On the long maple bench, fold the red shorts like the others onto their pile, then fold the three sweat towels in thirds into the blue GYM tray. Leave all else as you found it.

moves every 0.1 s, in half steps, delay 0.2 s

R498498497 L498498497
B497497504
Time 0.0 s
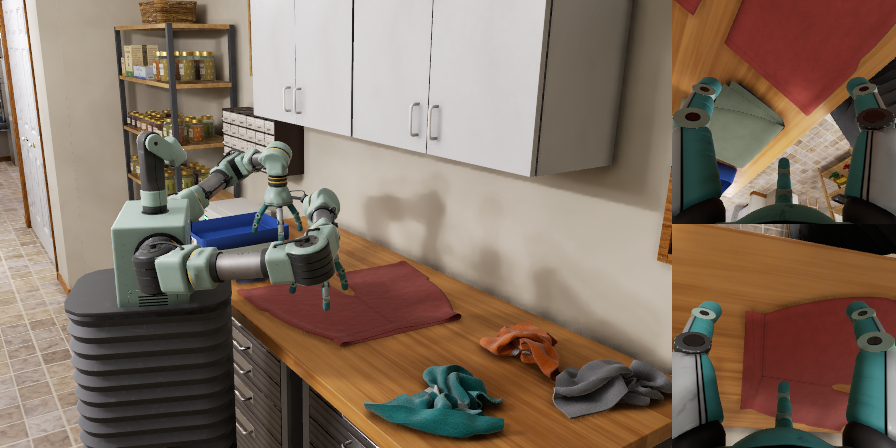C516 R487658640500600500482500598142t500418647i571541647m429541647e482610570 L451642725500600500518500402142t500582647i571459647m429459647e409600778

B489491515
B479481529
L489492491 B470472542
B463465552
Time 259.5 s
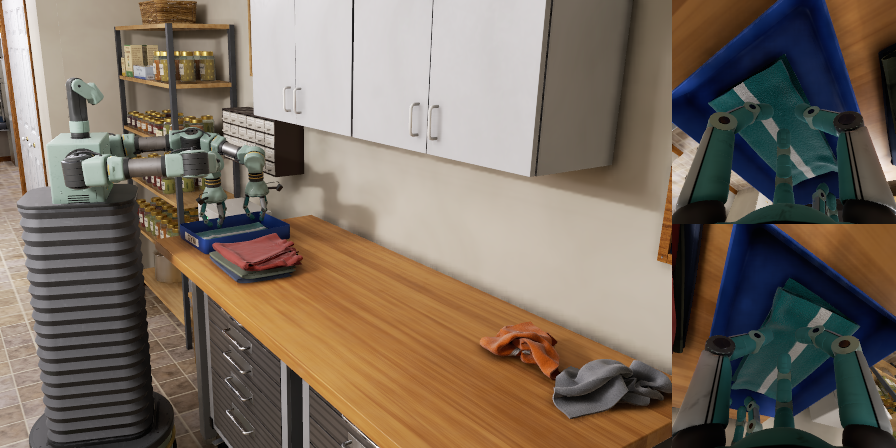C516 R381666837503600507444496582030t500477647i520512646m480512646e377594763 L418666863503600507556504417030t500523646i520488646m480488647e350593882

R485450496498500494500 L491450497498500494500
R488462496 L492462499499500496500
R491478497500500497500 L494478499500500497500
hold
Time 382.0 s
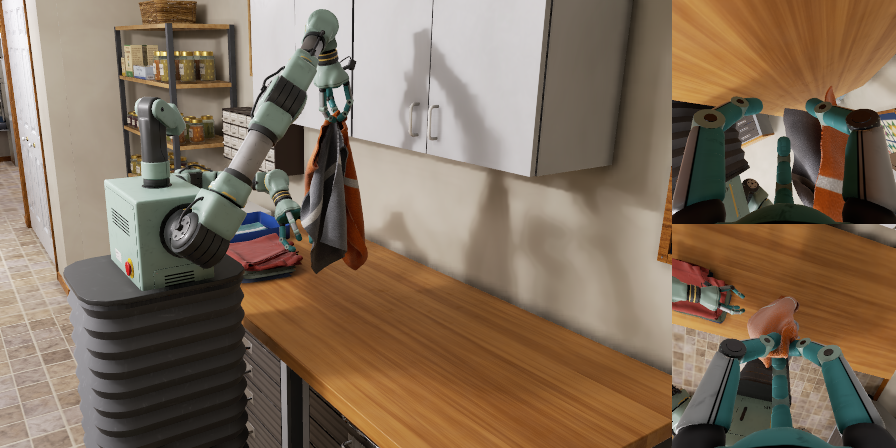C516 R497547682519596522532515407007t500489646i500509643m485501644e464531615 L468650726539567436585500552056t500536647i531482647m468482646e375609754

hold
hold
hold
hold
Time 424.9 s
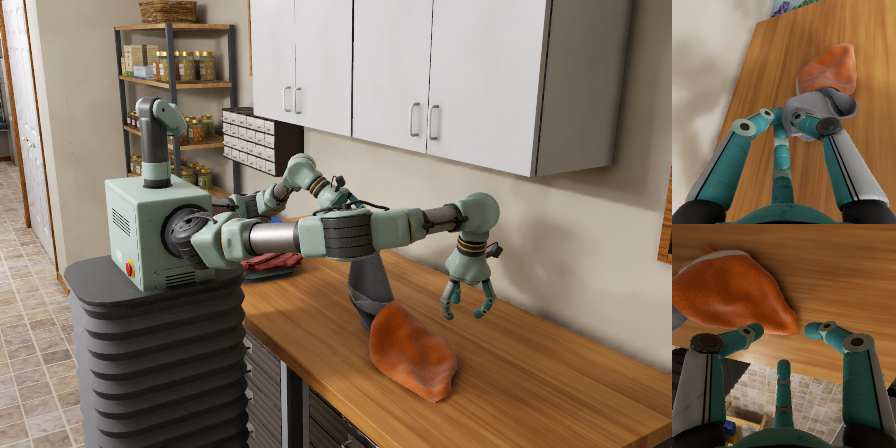C516 R564636571497597524511524404054t500465646i531517646m470517647e501582528 L514616657572558462455498411000t500509648i506495648m496493648e432624720

R468464542513530515500 L477446530504486512500
R466474543511530516500 L477446530502488510500
R466484546508530519500 L477450530502488510500
R465490548508528521500 L477452530504488509500e499448508
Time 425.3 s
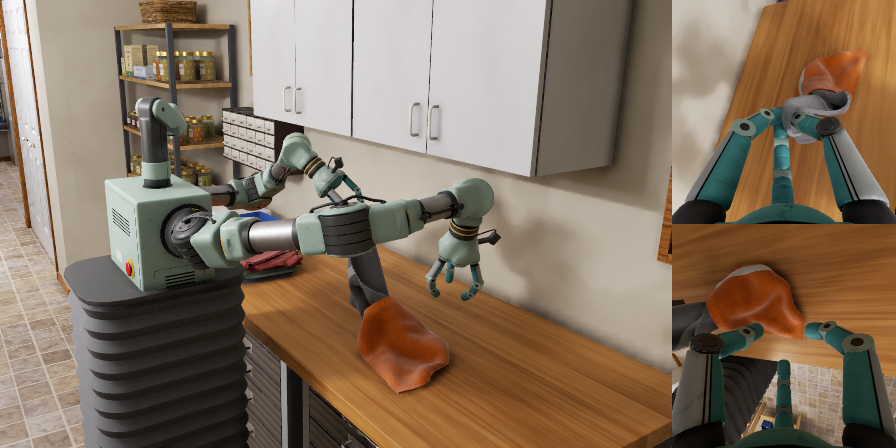C516 R559629579492594533489532406054t500465646i531517646m470517647e500580528 L510606662570565470463497407000t500509648i506495648m496493648e432610724

R467494550504526524500 L477454530504488509500e496454505
R465498551504524527500 L477456530505488507500
R463498552504524527500 L476456529505488507500
R462498553505524528500 L476460529503490508500
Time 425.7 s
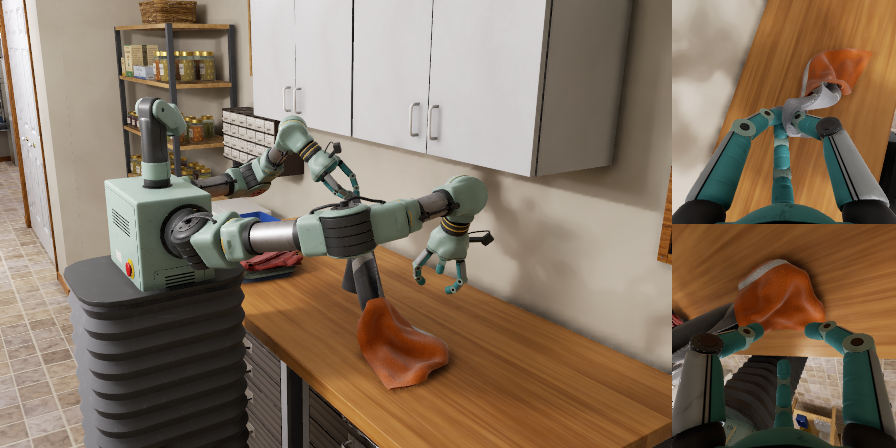C516 R554627587487592538470533410054t500465646i531517646m470517647e501581528 L507599667568569476470496405000t500509648i506495648m496493648e431600726

R462496553504524527500 L478460528503490508500
R461496556504524527500e510498522 L478460528503490508500
R460498557504524527500e512502521 L478462528505488507500
R458498559504522527500 L478464528505488507500
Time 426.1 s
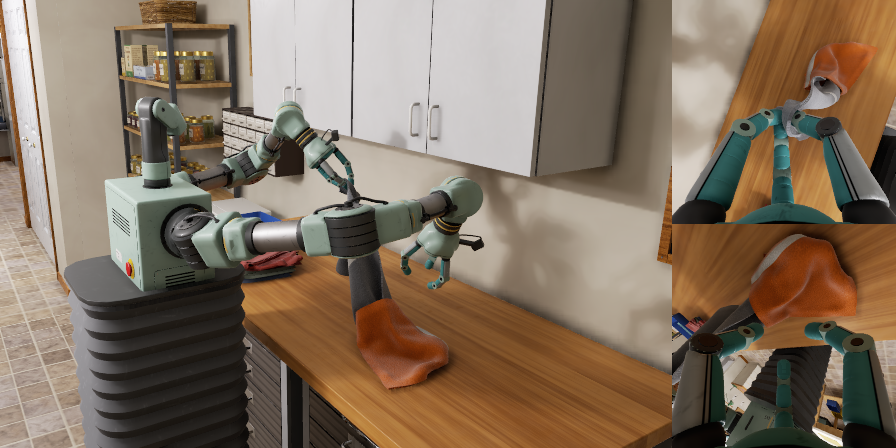C516 R546627599476587543448526419054t500465646i531517646m470517647e503582531 L503591674566573483478498403000t500509648i506495648m496493648e428591727

R456498560505524528500 L478466528505488507500
R457498561504524527500 L479470526504490509500
R463498552503520522500 L483476521503492508500
R471498539501514516500 L486480515502494506500
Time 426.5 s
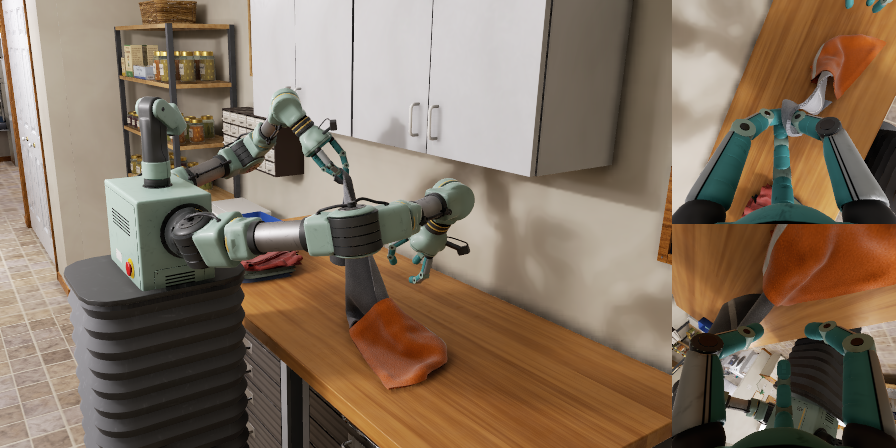C516 R540627608469582549434518427054t500465646i531517646m470517647e504583533 L500586678564576489484499401000t500509648i506495648m496493648e425582728

R482496523502508510500 L490488510501496502500
hold
hold
hold
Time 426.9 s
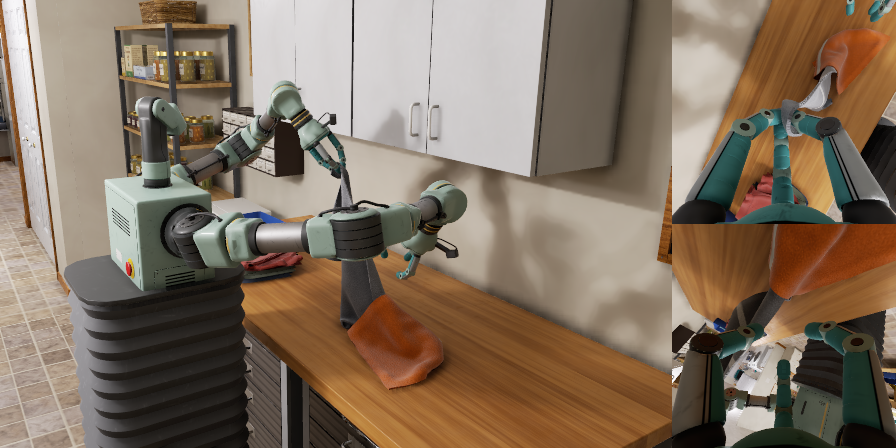C516 R534627616464577553425511434054t500465646i531517646m470517647e505585535 L498582682561579493489500401000t500509648i506495648m496493648e423576728

hold
L496498501
hold
R497498502
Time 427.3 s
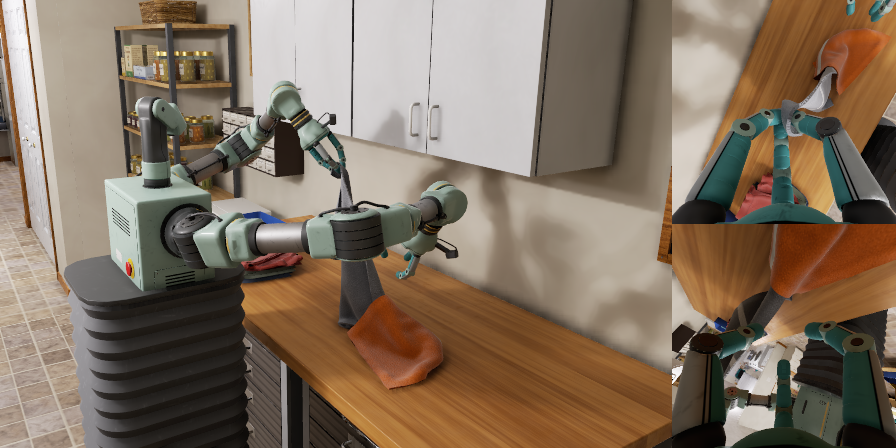C516 R534627617464576554425511435054t500465646i531517646m470517647e505585535 L497582682561579493489500401000t500509648i506495648m496493648e423576728

hold
hold
hold
hold
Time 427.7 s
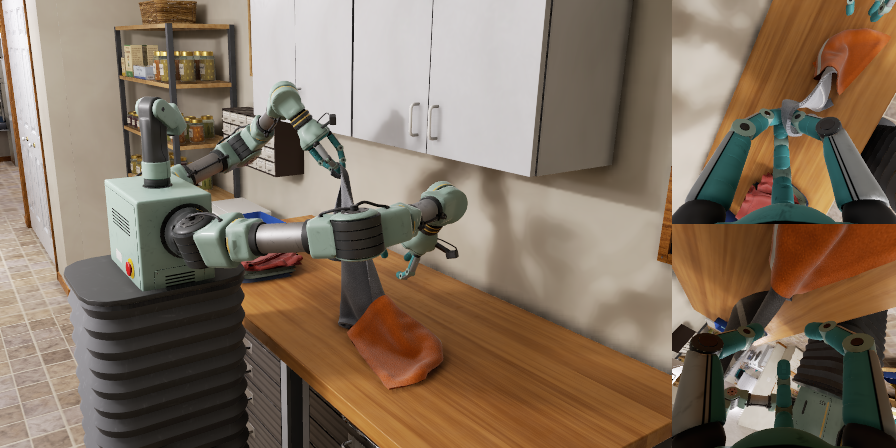C516 R534627617464576554425511435054t500465646i531517646m470517647e505585535 L497582682561579493489500401000t500509648i506495648m496493648e423577729

hold
hold
hold
hold
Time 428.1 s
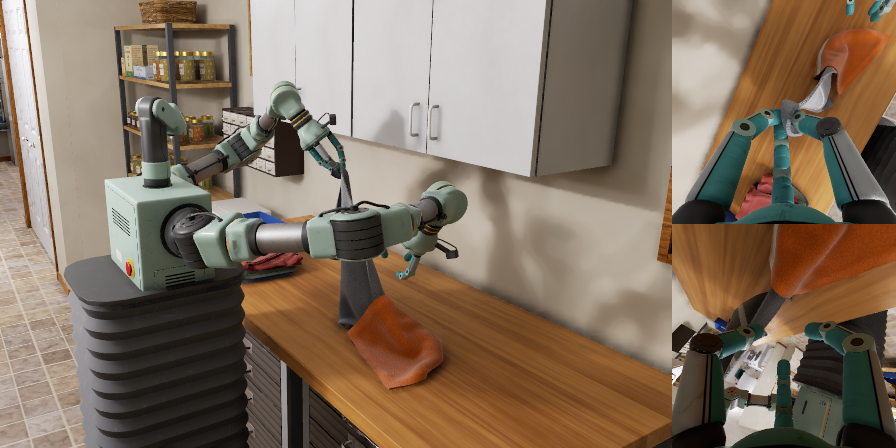C516 R534627617464576554425511435054t500465646i531517646m470517647e505585535 L497582682561579493489500401000t500509648i506495648m496493648e423577729

hold
hold
hold
hold
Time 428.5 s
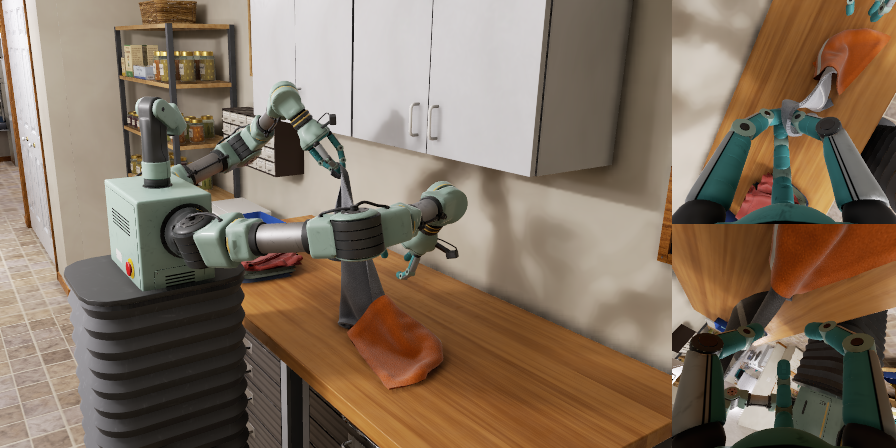C516 R534627617464576554425511435054t500465646i531517646m470517647e505585535 L497582682561579493489500401000t500509648i506495648m496493648e423577729

hold
hold
hold
hold
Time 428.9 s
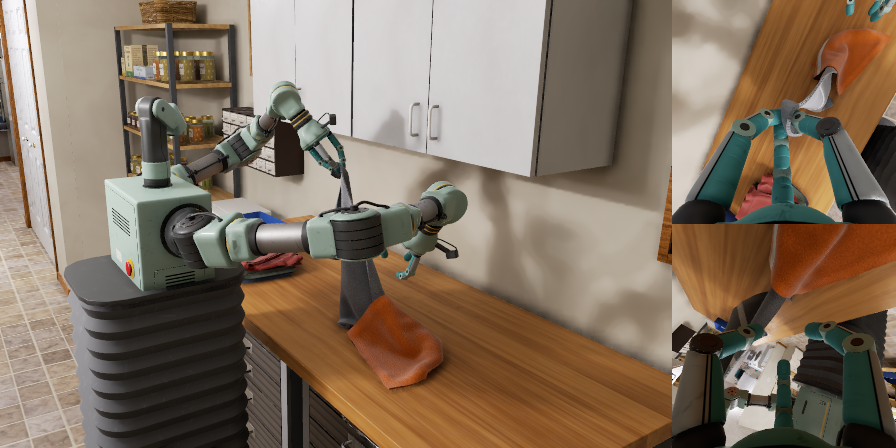C516 R534627617464576554425511435054t500465646i531517646m470517647e505585535 L497582682561579493489500401000t500509648i506495648m496493648e423577729

hold
hold
hold
hold
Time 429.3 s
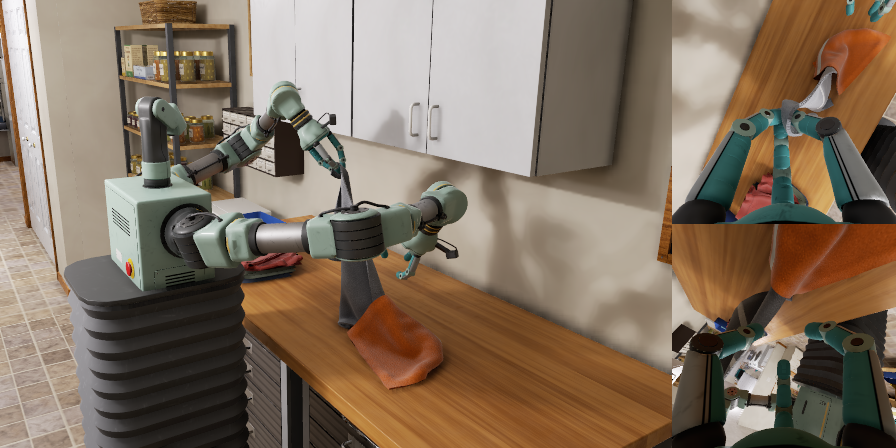C516 R534627617464576554425511435054t500465646i531517646m470517647e505585535 L497582682561579493489500401000t500509648i506495648m496493648e423577729

hold
hold
hold
hold
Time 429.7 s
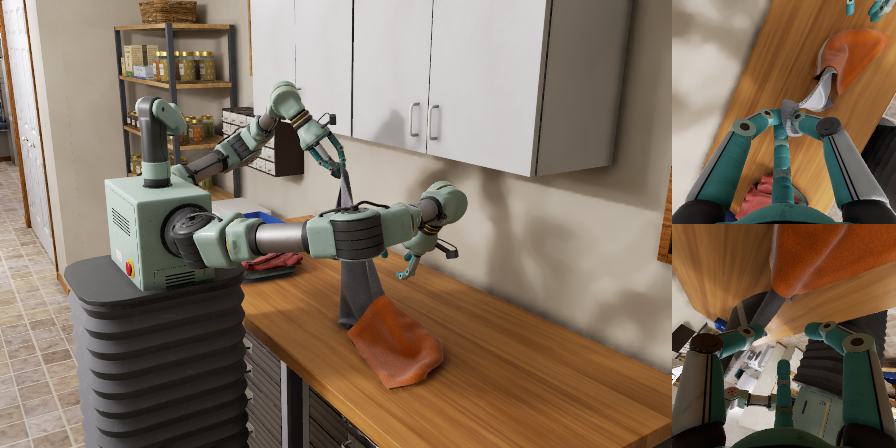C516 R534627617464576554425511435054t500465646i531517646m470517647e505585535 L497582682561579493489500401000t500509648i506495648m496493648e423577729

hold
hold
hold
hold
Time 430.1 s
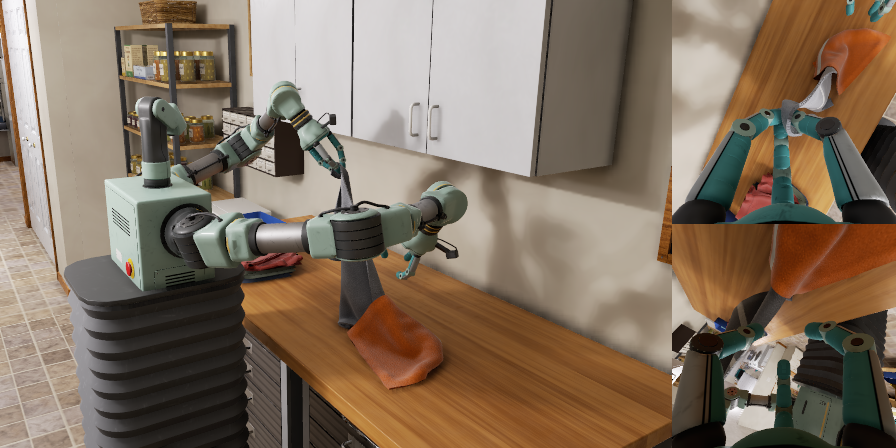C516 R534627617464576554425511435054t500465646i531517646m470517647e505585535 L497582682561579493489500401000t500509648i506495648m496493648e423577729

hold
hold
hold
hold
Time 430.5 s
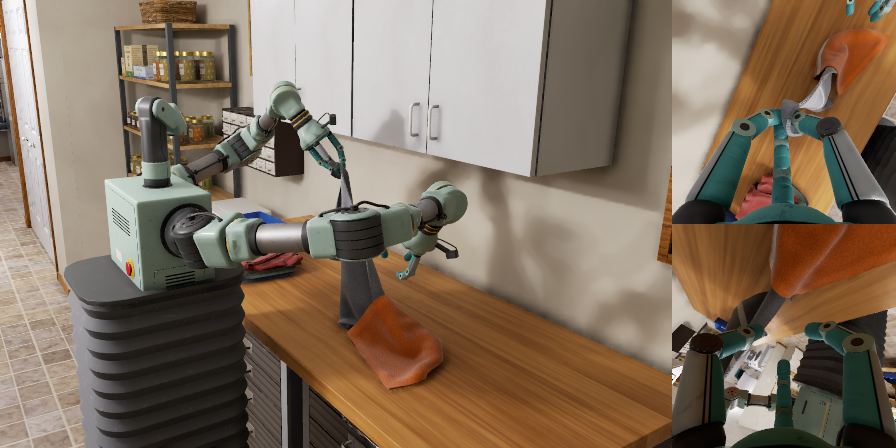C516 R534627617464576554425511435054t500465646i531517646m470517647e505585535 L497582682561579493489500401000t500509648i506495648m496493648e423577729

hold
hold
hold
hold
